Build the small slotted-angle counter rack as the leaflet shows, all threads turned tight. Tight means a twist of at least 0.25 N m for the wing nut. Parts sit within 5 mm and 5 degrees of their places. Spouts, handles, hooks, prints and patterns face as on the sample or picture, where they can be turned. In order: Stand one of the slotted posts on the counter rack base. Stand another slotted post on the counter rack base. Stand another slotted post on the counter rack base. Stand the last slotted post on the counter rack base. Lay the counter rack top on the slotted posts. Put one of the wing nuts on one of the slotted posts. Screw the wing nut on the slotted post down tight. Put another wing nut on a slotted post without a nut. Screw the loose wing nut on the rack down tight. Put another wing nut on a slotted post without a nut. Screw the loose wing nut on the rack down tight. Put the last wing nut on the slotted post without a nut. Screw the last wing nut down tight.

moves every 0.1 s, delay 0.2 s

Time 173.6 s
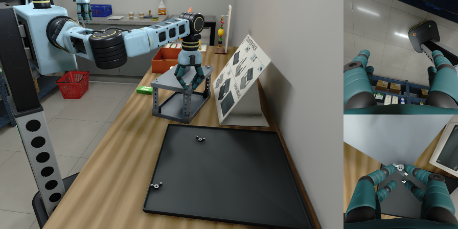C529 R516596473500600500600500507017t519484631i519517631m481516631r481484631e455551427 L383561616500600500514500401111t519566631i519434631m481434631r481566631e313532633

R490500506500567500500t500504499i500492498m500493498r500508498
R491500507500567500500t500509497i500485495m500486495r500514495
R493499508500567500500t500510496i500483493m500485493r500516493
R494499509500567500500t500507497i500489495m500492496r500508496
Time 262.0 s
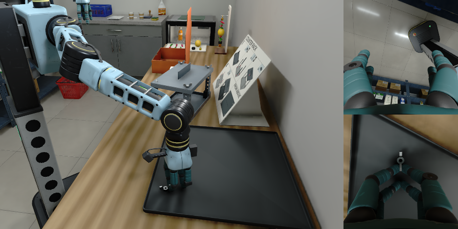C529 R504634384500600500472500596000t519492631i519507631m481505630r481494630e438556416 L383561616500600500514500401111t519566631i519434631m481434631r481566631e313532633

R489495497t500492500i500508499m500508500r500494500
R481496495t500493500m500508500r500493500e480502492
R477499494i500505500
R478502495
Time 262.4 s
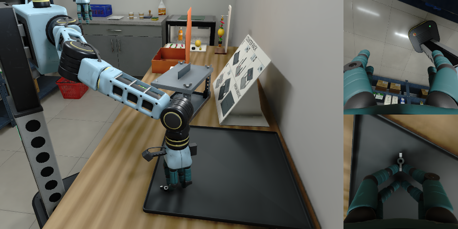C529 R503633384500600500472501596007t519488631i519512631m481509630r481490630e437556416 L383561616500600500514500401111t519566631i519434631m481434631r481566631e313532633

R485503496r500498501
Rm500501501
hold
Ri500499500
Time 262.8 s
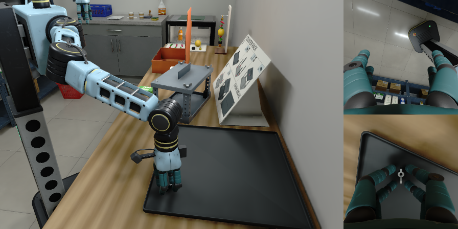C529 R497633382501600499473501596017t519484631i519517631m481515631r481485630e430556413 L383561616500600500514500401111t519566631i519434631m481434631r481566631e313532633

hold
hold
R499500501t500505500i500494500m500494500r500506500
R499501501
Rt500505500i500494500m500494500r500506500
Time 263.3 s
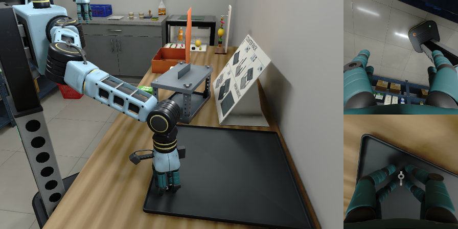C529 R496634381500600500472500596016t519483631i519516631m481516631r481484631e430556413 L383561616500600500514500401111t519566631i519434631m481434631r481566631e313532633

Rt500505500i500494500m500494500r500506500
R499499500t500505500i500494500m500494500r500506500
Rt500505500i500494500m500495500r500506500
Rt500502500i500498499m500497499r500503499
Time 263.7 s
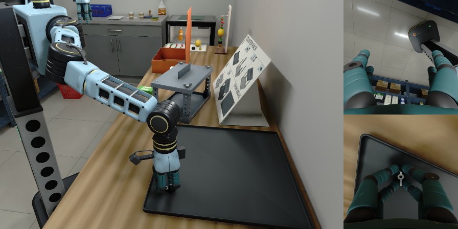C529 R496634382500600500472500596003t519490631i519509631m481509632r481491632e430557413 L383561616500600500514500401111t519566631i519434631m481434631r481566631e313532633

Rt500504498i500494497m500492496r500507496
R499497500t500507496i500489494m500487493r500512493
R499492501500499500500t500508495i500486492m500485492r500515492
R498483505500493500500t500507496i500487493
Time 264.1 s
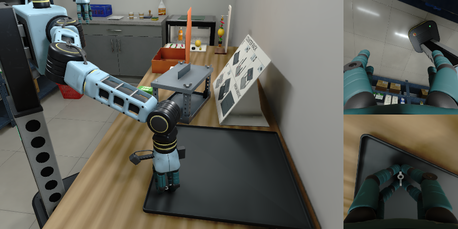C529 R496634381500600500472500596000t519492631i519507631m481508632r481492632e430557413 L383561616500600500514500401111t519566631i519434631m481434631r481566631e313532633

R498475511500483500500t500505497i500490495m500488494r500512494
R498472524500465500500t500504499i500493497m500491496r500510496
R497473535500449500500t500505498i500492496m500489495r500511495e480492495
R496475544500439500500t500506498i500490496m500488494r500513494e480495496
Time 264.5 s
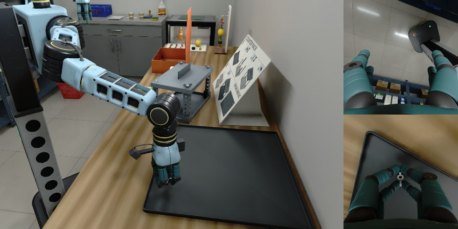C529 R496629384500600500461500592000t519492630i519506630m481507631r481492631e428555413 L383561616500600500514500401111t519566631i519434631m481434631r481566631e313532633

R496477547500435500500t500508497i500489495m500486493r500514493e483496497
R496478548500433501500e486495498
R496479548501433501500e490495499
R496479548501433501500e493496499 Le500500499
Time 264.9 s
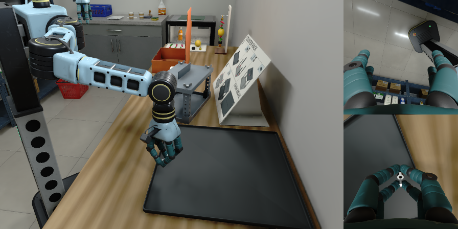C529 R495620398501600499411501546000t519493630i519506631m481507631r481492631e421552411 L383561616500600500514500401111t519566631i519434631m481434631r481566631e313532633

R496479548501433500500e496496500
R496479549501432500500e499498500
R496479549501432500500e500500500
R496479549501432501500e503500500
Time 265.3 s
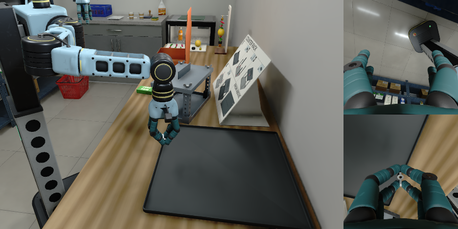C529 R494613414501600499405500469000t519493630i519506631m481507631r481492631e418550411 L383561616500600500514500401111t519566631i519434631m481434631r481566631e313532633

R496480549501433501500e508500501
R497480549501433501500e510501501
R496480549501433500500
R496479549501433500500
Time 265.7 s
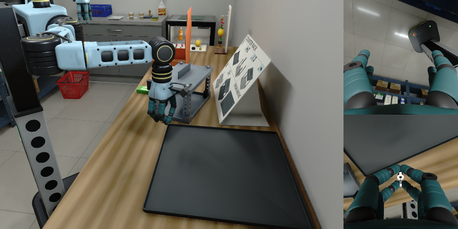C529 R493606430500600499455500411000t519493630i519506631m481507631r481492631e418550411 L383561616500600500514500401111t519566631i519434631m481434631r481566631e312531633

R496479548501433500500e518502503
R496479548500433501500e522504504
R497480548500433501500
R497480548501433500500
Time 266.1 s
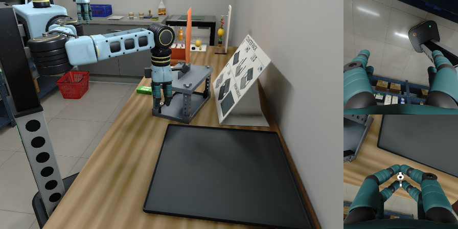C529 R492599447500600500532500405000t519493630i519506631m481507631r481492631e423550412 L383561616500600500514500401111t519566631i519434631m481434631r481566631e313531633

R496481549501433500500
R496482549501433500500
R495483549500433501500e536503514
R496485549501433501500
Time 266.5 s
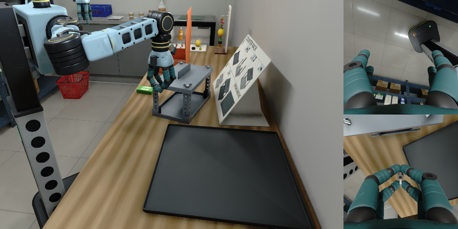C529 R491593463500600500590500457000t519493630i519506631m481507631r481492631e432550414 L383561616500600500514500401111t519566631i519434631m481434631r481566631e313531633

R496489548501435500500
R496498541501442500500
R496506531501453500500
R497507518500470500500
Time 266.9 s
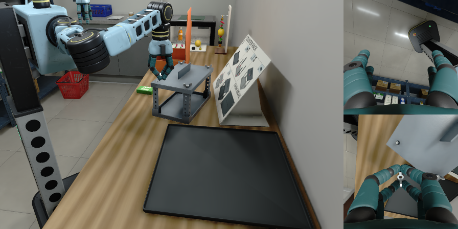C529 R490588480500600500595500533000t519493630i519506631m481507631r481492631e444551419 L383561617500600500514500401111t519566631i519434631m481434631r481566631e313532633

R498504508
Rt499505498i501491496m501488495r501512495
R499500500501499500500t499504499i501493497m501490496r501510496
Rt499504498m501490495
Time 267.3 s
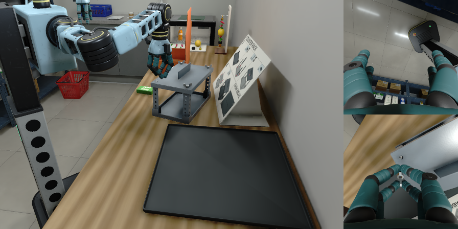C529 R489590487500600500578500563000t519493630i519506631m481507631r481492631e450551423 L383561617500600500514500401111t519566631i519434631m481434631r481566631e312532633

Ri501492497m501489495r501511495
Ri501492497m501489495r501511495
hold
hold
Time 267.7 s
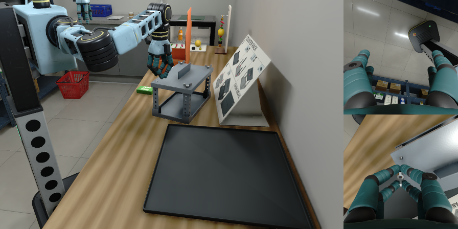C529 R489590487500600500578500563000t518492631i519506631m481507631r481492631e450551423 L383561617500600500514500401111t519566631i519434631m481434631r481566631e312532633

R499499499
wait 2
R494503505500493500500
R489505511499486500500
R486506514499483500500
R487505513500484500500
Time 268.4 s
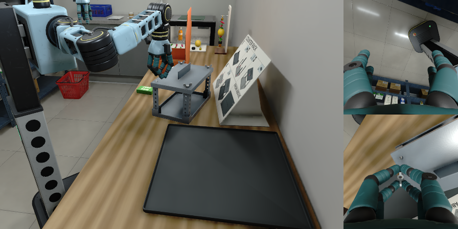C529 R489590486500600501578500563000t518492631i519506631m481507631r481492631e450551423 L383561617500600500514500401111t519566631i519434631m481434631r481566631e312532633

R490504510500488500500
R493503506500492500500
R496503503
R498504501
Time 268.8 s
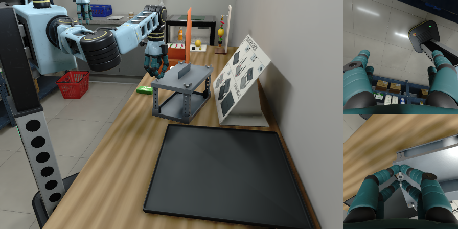C529 R485592491500600500565500576000t518492631i519506631m481507631r481492631e451551424 L383561617500600500514500401111t519566631i519434631m481434631r481566631e312532633

R499506500
R499508500
hold
hold
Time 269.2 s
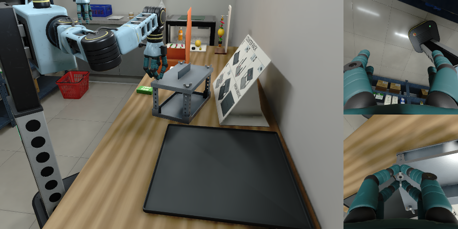C529 R484594492500600499561501579000t518492631i519506631m481507631r481492631e452551424 L383561617500600500514500401111t519566631i519434631m481434631r481566631e312532633

Rt500506498i500491495m500488494r500513494
Ri500489494m500487493r500514493
Rt500507497m500486493r500515493
Rm500487494
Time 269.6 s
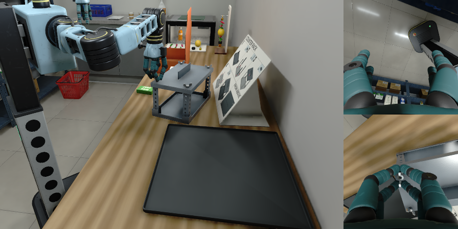C529 R484595492500600500561500579000t518492630i519506631m481507631r481492631e452551424 L382561617500600500514500401111t519566631i519434631m481434631r481566631e313532633

R499500500i500491496
R499495500
R499493499
R498494498t500505498i500492497m500489495r500513494
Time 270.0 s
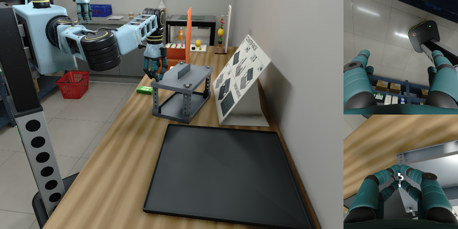C529 R484595492500600500561500579000t519493630i519505630m481506631r481492631e452551424 L382561617500600500514500401111t519566631i519434631m481434631r481566631e313532633

R498499497t500504499i500494497m500490496r500511495
R498505498
R499507499r500512495
hold
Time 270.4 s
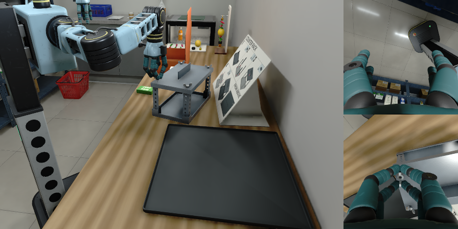C529 R484594492500600500561500579000t519492630i519506631m481507631r481492631e451551424 L383561617500600500514500401111t519566631i519434631m481434631r481566631e312532633

R499503500
Rt500505497i500492496m500488494r500514493
Rt500506497i500491496m500487494r500515493
Rt500507497i500490496m500487493
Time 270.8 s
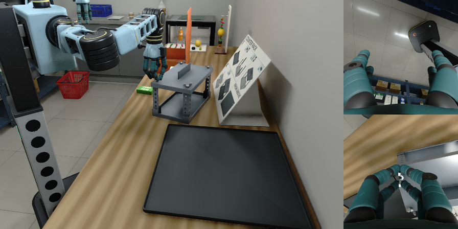C529 R484595492500600499561500579000t519492631i519506630m481507631r481492631e451551424 L382561617500600500514500401111t519566631i519434631m481434631r481566631e312532633

R500501500
R499497500
R500493500t499506498r500515492
R501493501
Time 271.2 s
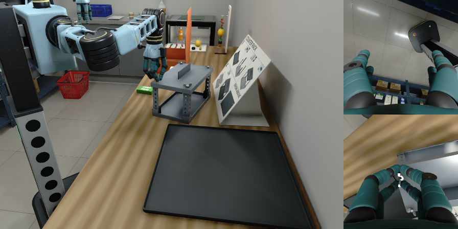C529 R484595492500600499561500579000t519493630i519505630m481506631r481492631e451551424 L383561617500600500514500401111t519566631i519434631m481434631r481566631e313532633

R501496502t499503499i500495498m500491496r500512495
R500502502
R500507501
R499507500r500512494
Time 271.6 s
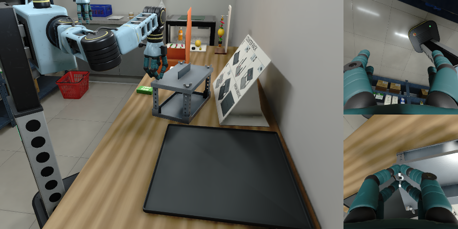C529 R484594492500600500561501579000t519493630i519505631m481507631r481492631e452551424 L383561617500600500514500401111t519566631i519434631m481434631r481566631e312532633

hold
hold
hold
hold
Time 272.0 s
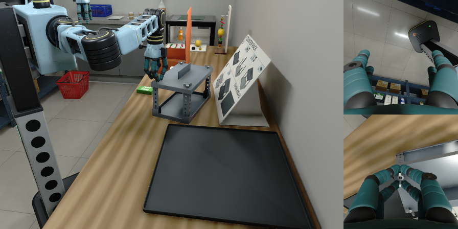C529 R484595492500600499561501579000t518493631i519506631m481507631r481492631e452551424 L383561617500600500514500401111t519566631i519434631m481434631r481566631e312532633

R499501500
R500503500500503499500
R500503500500522499500
R500502500500544499500
R500500500501561500500
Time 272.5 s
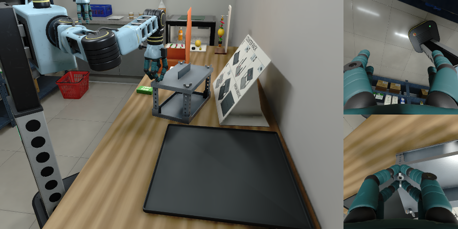C529 R484596493500600500562500579000t518493631i519506631m481507631r481492631e452551424 L383561617500600500514500401111t519566631i519434631m481434631r481566631e312532633

R501500499501568500500t500505498i500493497m500487495r500512495
R501500499501569500500t500506497i500491496m500486494r500513494
R501500499500570500500t500507497i500490495m500485493r500514493
R501500499500570500500
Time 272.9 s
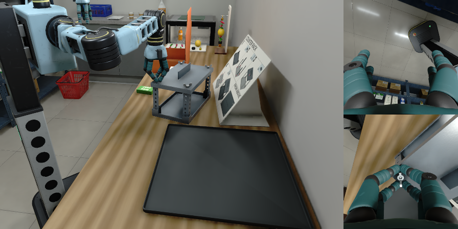C529 R484596493500600500592500540000t518493631i519506631m481508631r481493631e452551424 L383561617500600500514500401111t519566631i519434631m481434631r481566631e312532633

R500500498500570500500
R500500498500570499500e500502499
R500500498500570499500i500490495m500487494r500512495
R499500498500570499500
